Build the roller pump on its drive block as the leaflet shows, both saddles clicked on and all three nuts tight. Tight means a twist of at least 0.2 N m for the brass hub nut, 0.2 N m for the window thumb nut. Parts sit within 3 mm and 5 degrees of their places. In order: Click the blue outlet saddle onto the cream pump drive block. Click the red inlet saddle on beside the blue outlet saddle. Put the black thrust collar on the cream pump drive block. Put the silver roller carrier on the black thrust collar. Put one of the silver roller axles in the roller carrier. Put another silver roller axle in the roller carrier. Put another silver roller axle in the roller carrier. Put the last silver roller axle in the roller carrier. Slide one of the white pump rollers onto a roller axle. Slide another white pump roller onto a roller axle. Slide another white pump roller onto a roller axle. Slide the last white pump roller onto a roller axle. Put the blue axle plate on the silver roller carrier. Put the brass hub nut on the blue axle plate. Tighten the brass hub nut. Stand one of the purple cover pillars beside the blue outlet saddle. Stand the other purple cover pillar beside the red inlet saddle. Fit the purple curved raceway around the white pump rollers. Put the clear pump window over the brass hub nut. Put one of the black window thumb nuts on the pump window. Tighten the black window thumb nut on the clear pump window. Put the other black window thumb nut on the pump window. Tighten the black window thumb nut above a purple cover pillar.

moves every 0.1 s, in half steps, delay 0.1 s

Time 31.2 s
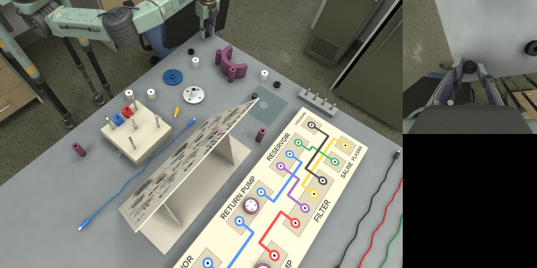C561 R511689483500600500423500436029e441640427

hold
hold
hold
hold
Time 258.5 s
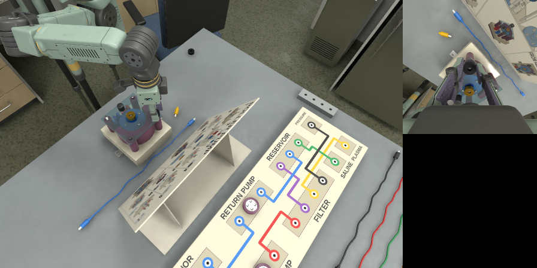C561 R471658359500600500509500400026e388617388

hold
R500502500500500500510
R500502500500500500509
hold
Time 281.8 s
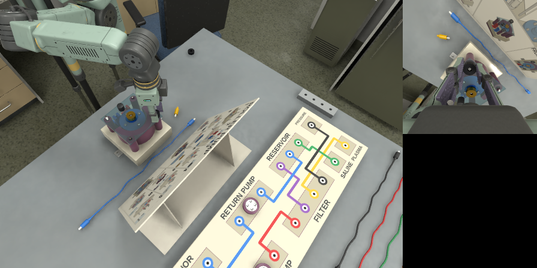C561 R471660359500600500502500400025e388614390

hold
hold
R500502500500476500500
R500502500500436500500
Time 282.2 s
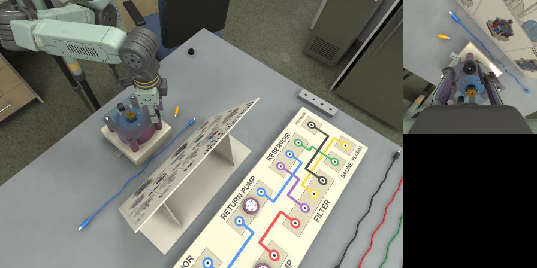C561 R471659359500600500504500400035e388614390

R501500502500406500500
R501500502500394500500
R500500500500394500500
R499502498500394500500
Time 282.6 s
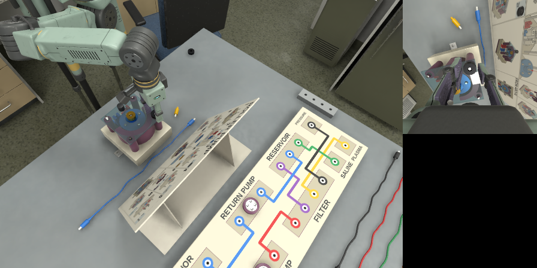C561 R471659359500600500566500425034e388619387

R500500500500396500500
R500500500500396500500
R500500500500394500500e507536484
R500502500500394500500e505520491
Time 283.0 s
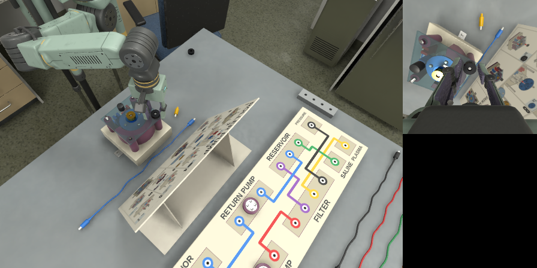C561 R471659359500600500600500492034e389625384

R500502500500396500500e500500500
R500498500498394501500
R500498500500394500500e498500501
R500502500500394500500e498500501
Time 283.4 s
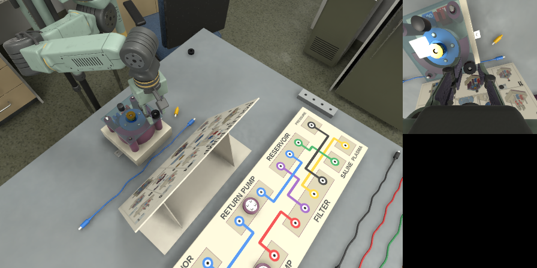C561 R471659359500600500577500564034e389628383

R500500500500394500500
R500500500500392500500e499494503
R500500500500392500500
R498500501500396500500e498498501
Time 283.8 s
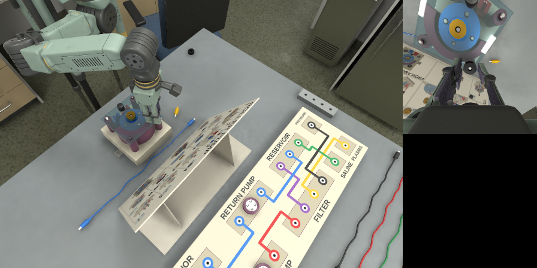C561 R471659359500600500510500600034e389628383

R500500500500416500500e498490505
R500500500500458500500
hold
hold
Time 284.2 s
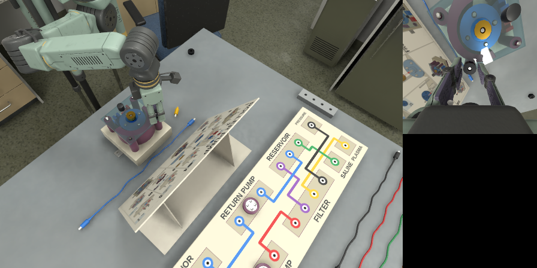C561 R471659359500600500464500593034e389626384

R500500500500500500465
R500500500
hold
hold
hold
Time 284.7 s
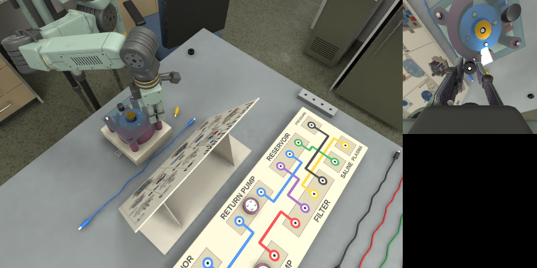C561 R471659359500600500463500593027e389626384

hold
hold
hold
R500500500500524500500
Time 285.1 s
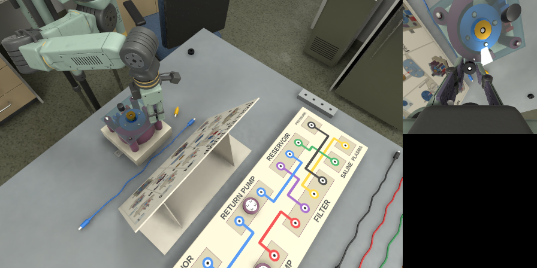C561 R471659359500600500463500593026e389626384

R500500500500564500500
R500500500500594500500
R500500500500602500500
R500500500500602500500
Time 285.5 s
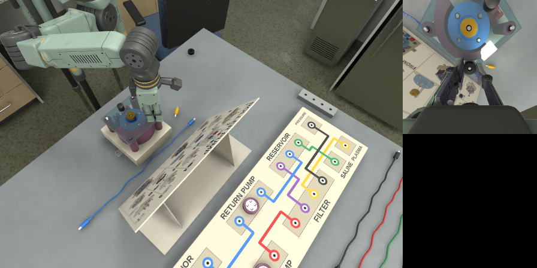C561 R471659359500600500503500600026e388623385

R500500500500604500500e498476512
R500500500500606500500e500490504
R500500500500604500500
R500500500500604500500e499502498
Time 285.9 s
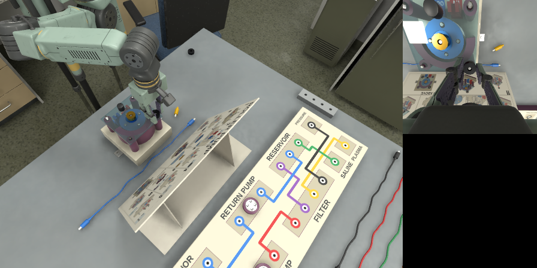C561 R471659359500600500571500570026e388619387

R500500500500604500500
R500500500500606500500e501506497
R500500500500606500500e500504500
R500500500500606500500e500510496
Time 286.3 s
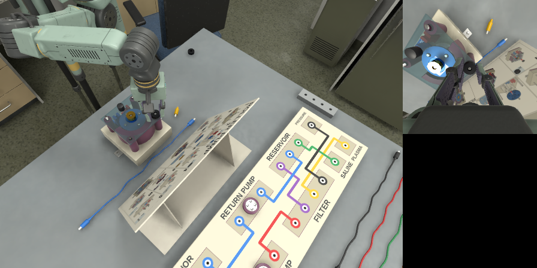C561 R471659359500600500600500501026e388618388

R500500500500606500500e499502498
R500500500500580500500
R500500500500540500500
hold
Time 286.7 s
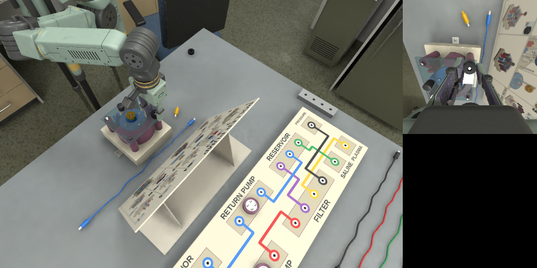C561 R471659359500600500577500436026e388618387

hold
R501500502502542499500e500512494
R501500502502576499500e500508496
R500500500500560500500
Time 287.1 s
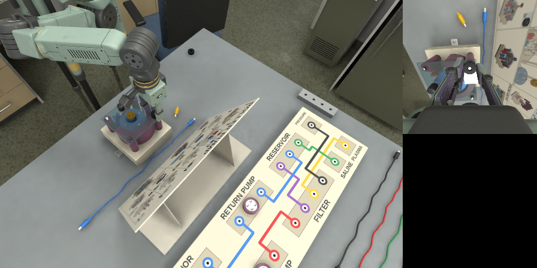C561 R471659359500600500566500425026e388619387

R500500500
R500500500500506500500
hold
hold
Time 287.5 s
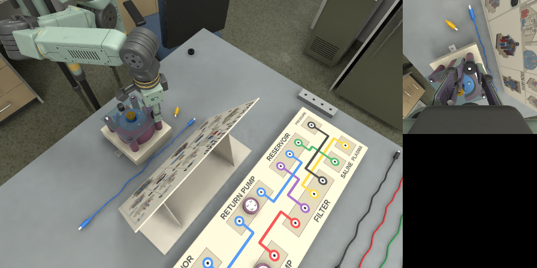C561 R471659359500600500545500411026e388618387

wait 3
R500502500
hold
hold
R500502500500500500510
R500502500500500500508
hold
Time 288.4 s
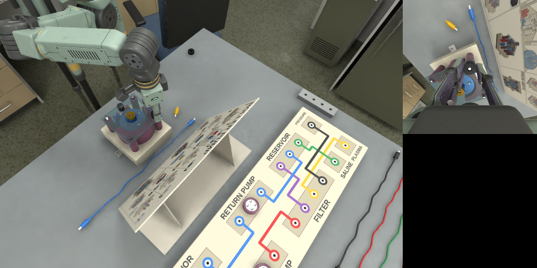C561 R471660359500600500545500411029e388618387

hold
hold
hold
R500480500
R500462506500498500500
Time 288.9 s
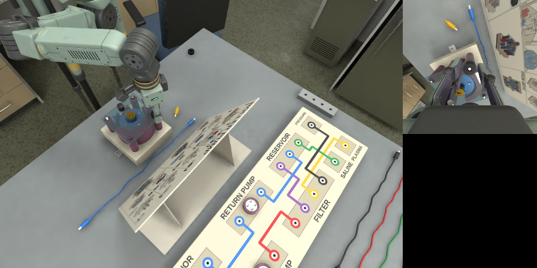C561 R471659359500600500545500410034e388619387

R508464536500486500500
R516480565500474500511
R522498584500464500500
R522512590500462500500
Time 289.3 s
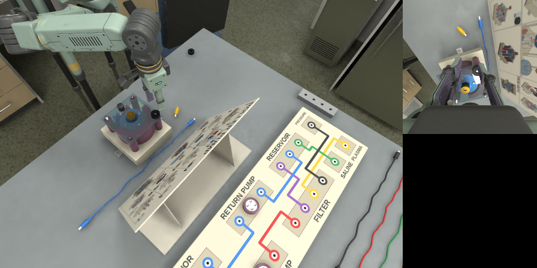C561 R473653368500600500556500417036e388615389

R524520594500460500500
R523522592502462499500e513512490
R522522595503460501500e519514488
R522522595503460501500e526512489
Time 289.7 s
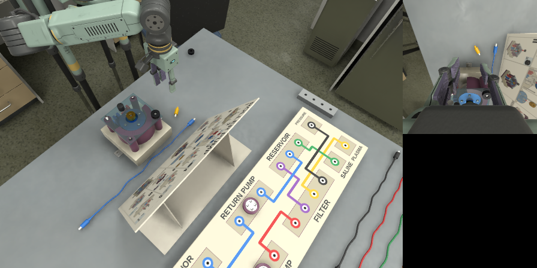C561 R477657385500600499575499433045e389616388

R524520594502460499500e531508491
R524520594502462499500e536506492
R523520592500462500500e542504491
R523522592500460500500e550510490
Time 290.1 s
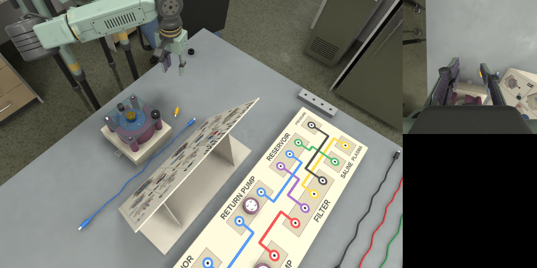C561 R483662408500600500592500461045e396618386

R523522592502460499500e566532481
R523522592503462501500e575536482
R523520592502462499500e573518494
R522520595500462500500e573504504
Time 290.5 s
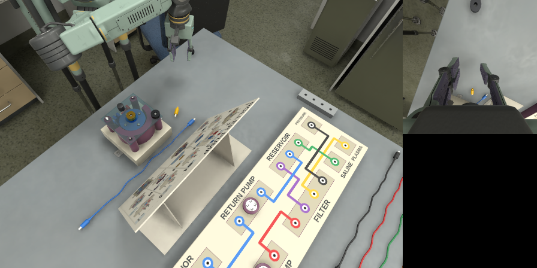C561 R488666427500600500599500489045e409622383

R523522592500462500500
R523526592502462499500
R523534586502464499500
R518540575502468499500
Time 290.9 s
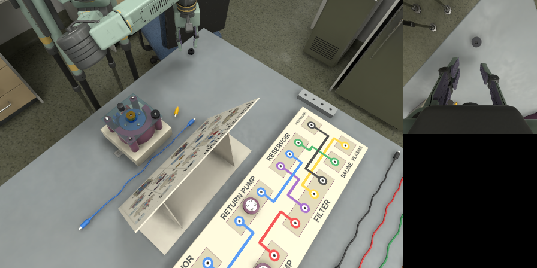C561 R493672447500600500599500517045e425622386

R511538547502480499500
R505530522502490499500
R500518506
hold
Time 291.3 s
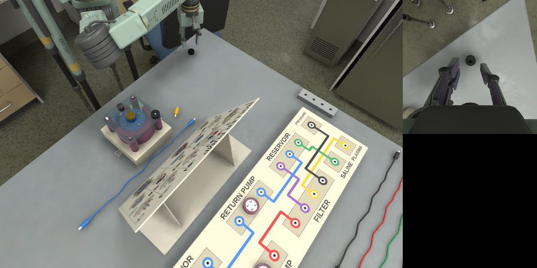C561 R495679456500600500595500530045e436624388

hold
hold
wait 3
R502510499
R502524499
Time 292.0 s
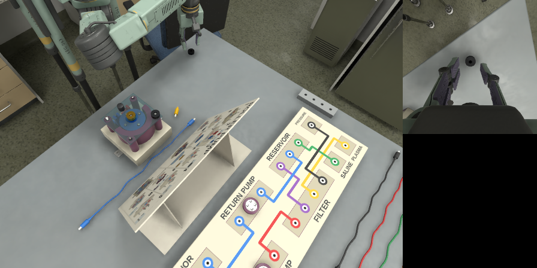C561 R495679456500600500595500530045e436625388

R503536501e509518496
R503542501e511522495
R500534500
R500522500
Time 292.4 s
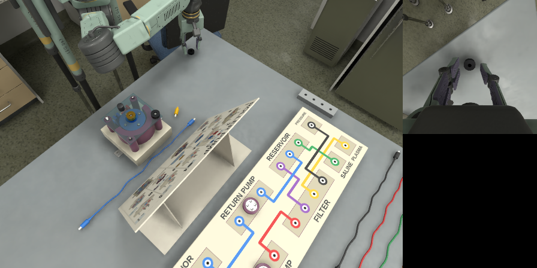C561 R495686456500600500595500530045e437628387

R500510500
R500504500
hold
R500500500500500500460
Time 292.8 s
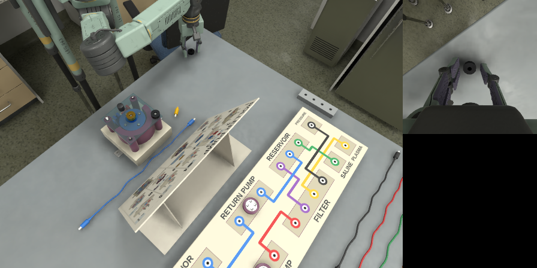C561 R495689456500600500595500530045e437629386

R500500500498500501460
R500500500498500501460
R500500500500500500461
hold
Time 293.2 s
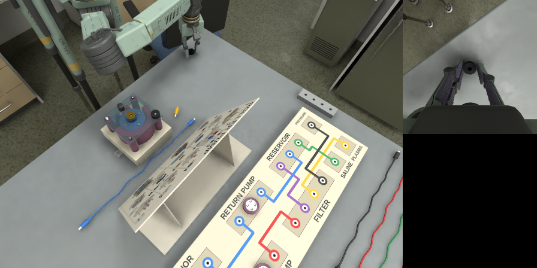C561 R495689456500600500595500530027e438629387

hold
hold
hold
hold
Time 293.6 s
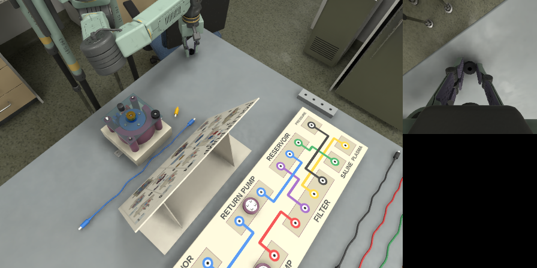C561 R495689456500600500595500530026e437629386

hold
R500480500
R498458496500498500500
R487436479500492500500
R474424457500482500500
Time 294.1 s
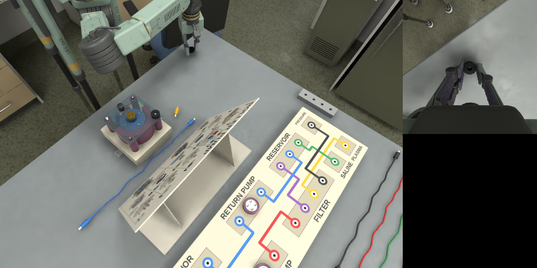C561 R495685456500600500595500531026e437627387

R460430434500472500500e434512475
R452448420501466502500
R448462411499464503500
R445472410498462501500e399508486
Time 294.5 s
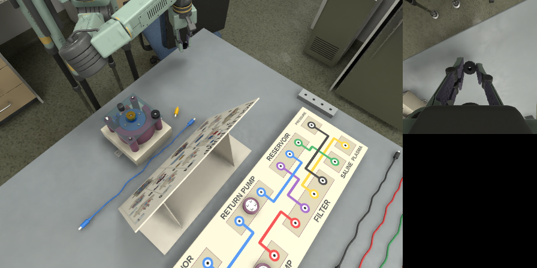C561 R487671443501600501588499547026e423629382

R445474408498460501500e383484499
R443476409498462501500e386482508
R445476408498462501500e399492512
R445476410501462502500e405496516
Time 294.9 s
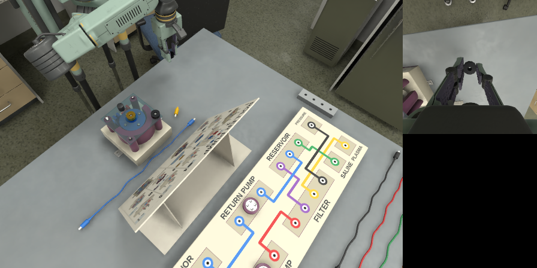C561 R476665424501600500572500570026e400629381

R446476412501462502500e411492521
R445476410498460501500e419492525
R448476411497462499500e427490528
R447476409498462501500e433484532
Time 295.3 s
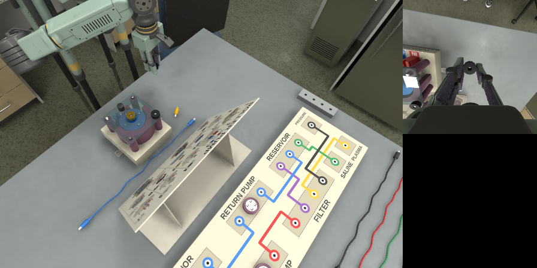C561 R464660405500600501549499587026e381628385

R445478410498462501500e445488529
R446478412498462501500e451486529
R445476410498460501500e458480530
R448476411498462501500e469484526
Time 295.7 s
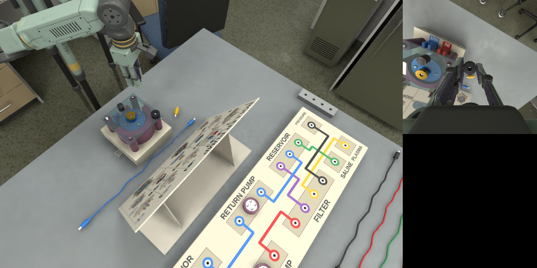C561 R452655386500600500523499597026e368626391

R447478407498460501500e476488521
R448482411498462501500e483490516
R451492418498464501500e489504505
R458504431498468501500e492508501
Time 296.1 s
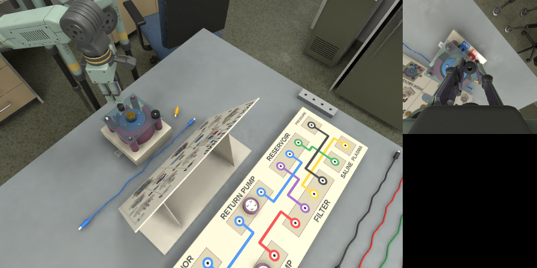C561 R441650366500600500495500600026e363623396

R472516453498478501500e490500506
R488520477498490501500e490496508
R497514493e496494506
hold
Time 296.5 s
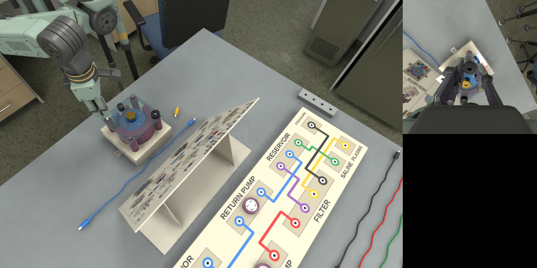C561 R434652356500600500479500598026e361623397

hold
hold
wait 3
R501510502
R501518502
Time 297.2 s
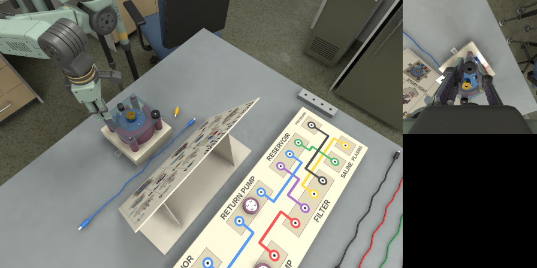C561 R434653356500600500479500598026e360623397

R500520500
R500518500
R500516500
R500514500
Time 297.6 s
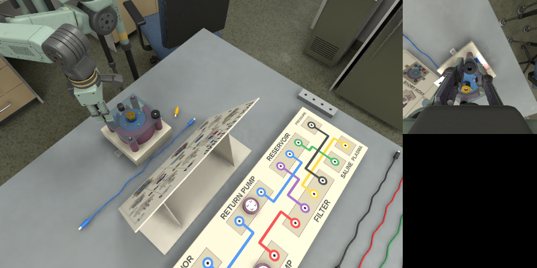C561 R434657356500600500479500598026e359625397

R500510500
R500504500502500499500
hold
hold
R500504500502542499500
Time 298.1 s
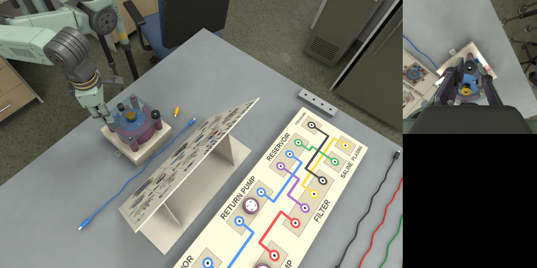C561 R434658356500600499479501598026e359626397

R500504500502586499500e498484510
R500504500502606499500e499484509
R501504502502608499500e500494504
R501504502502608499500e500500500
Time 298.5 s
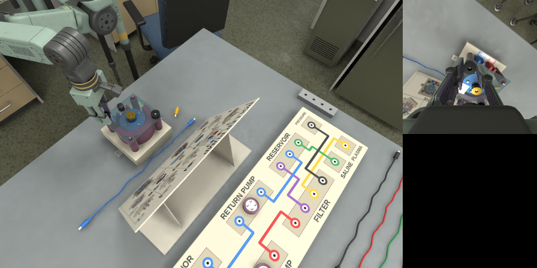C561 R434658356500600499526501596026e359623398

R501504502502608499500e499504498
R501504502502608499500e499504498
R501504502502608499500e499504498
R501504502502606499500e499504498
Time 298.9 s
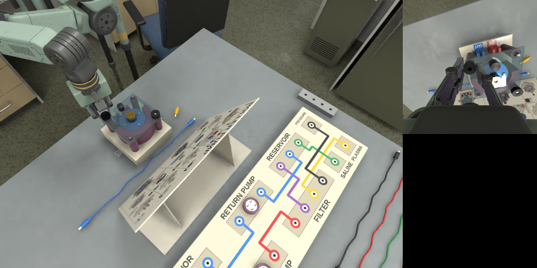C561 R434658356500600499587501550026e359623398

R501504502502608499500e497504499
R501504502502606499500e497504499
R501504502501606497500e497504499
R501504502501606497500e498504501
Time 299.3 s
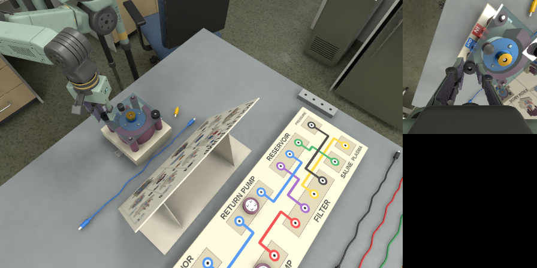C561 R434658355499600500597500475026e359623398

R501504502500606500500e498504501
R501504502500608500500e499504498
R501504502500606500500e497504499
R501504502502608499500e497504499
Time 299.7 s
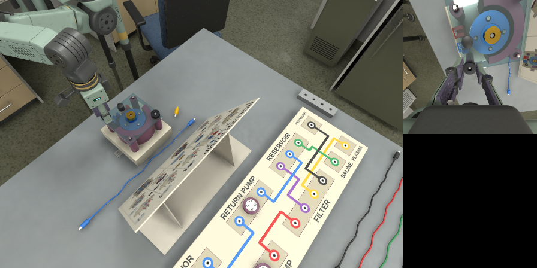C561 R434658356499600500552500415026e359623398

R503504501501602497500e497498503
R503504501500562500500
R503504501500524500500
hold
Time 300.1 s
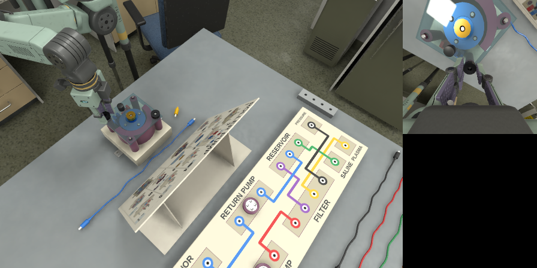C561 R434658356500600500489500401026e359622399

hold
R503504501500500500510
R503504501500500500509
hold
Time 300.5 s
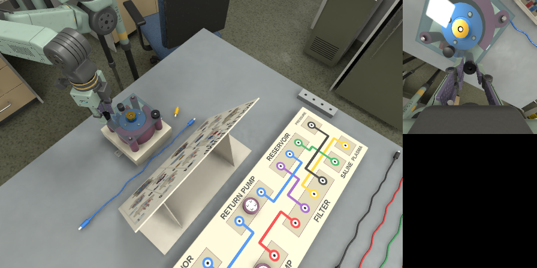C561 R434659356500600500487500401027e359622399

hold
R498498501500492500500
R500500500500456500500
R500500500500414500500e501538480
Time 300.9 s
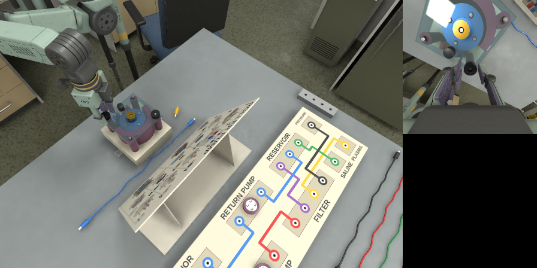C561 R434659356500600500489500401035e359622399

R500500500500392500500e500530485
R500500500500392500500e500510496
R500500500500392500500e501496502
R500500500500390500500e500498500
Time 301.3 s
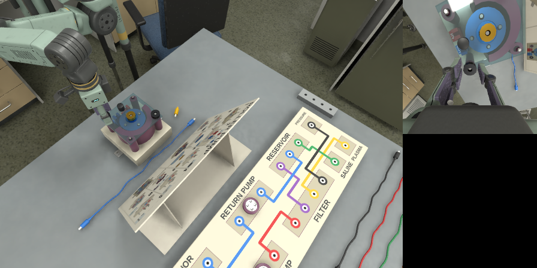C561 R434659356500600500556500417035e359627396

R500500500500390500500e499496503
R500500500500390500500e500500500
R500500500500390500500e500500500
R502500499500390500500e500500500
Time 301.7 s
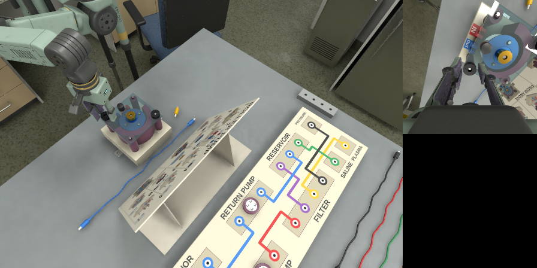C561 R434659356500600500599500484035e359626396

R500500500500390500500e500508496
R500500500500390500500e499504498
R500502500500390500500e500502500
R500500500500390500500e499496503
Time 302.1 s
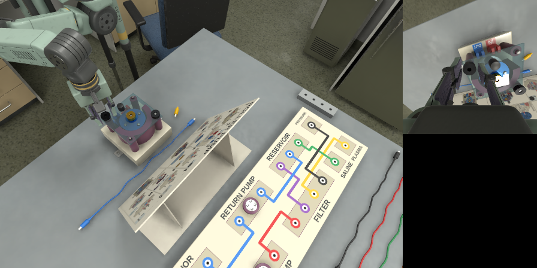C561 R434659356500600500579500561035e359627396

R500500500500390500500e500500500
R500500500500388500500e499496503
R500500500500388500500e500502500
R500498500500390500500e499496503
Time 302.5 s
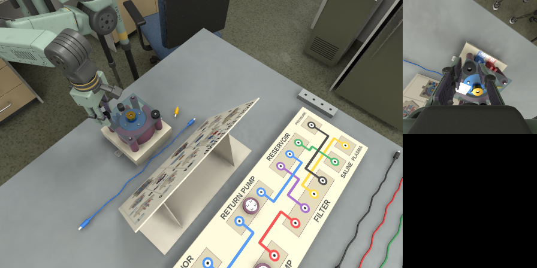C561 R434659356500600500521500598035e359627396

R500500500500390500500e499504498
R500500500500390500500e498500501
R500502500500388500500e500502500
R500500500500390500500e499496503
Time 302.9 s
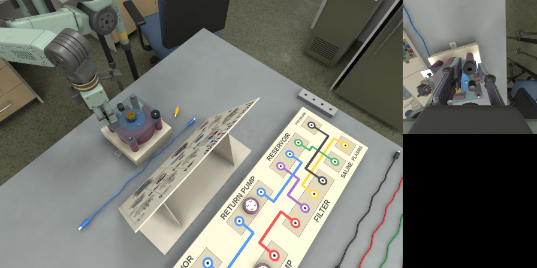C561 R434659356500600500435500576035e359627396

R500500500500390500500e500500500
R500500500500390500500e499496503
R500500500500388500500e500502500
R500500500500390500500e500498500
